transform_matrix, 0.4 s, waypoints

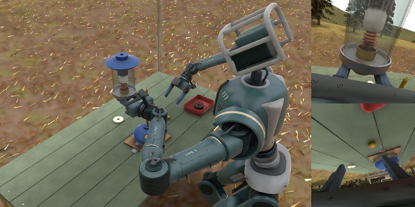R 460 -336 96, 35 63 -69, -87 50 1, 90. L 522 107 361, 91 -42 0, -42 -91 0, 46. Base. Camera 16 1014 1015, 31 -77 -56, -93 -37 0
right matrix: -0.350 -0.868 0.353 0.460 -0.600 0.497 0.627 -0.336 -0.719 0.008 -0.695 0.096; gripper: 0.090
left matrix: -0.002 -0.420 0.907 0.522 -0.003 -0.907 -0.420 0.107 1.000 -0.004 0.000 0.361; gripper: 0.046
base: 0.000 0.000 0.000

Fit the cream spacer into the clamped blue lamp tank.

right matrix: -0.417 -0.785 0.458 0.582 -0.516 0.619 0.593 -0.244 -0.749 0.011 -0.663 0.090
left matrix: -0.007 -0.421 0.907 0.522 -0.001 -0.907 -0.421 0.107 1.000 -0.004 0.006 0.363; gripper: 0.036
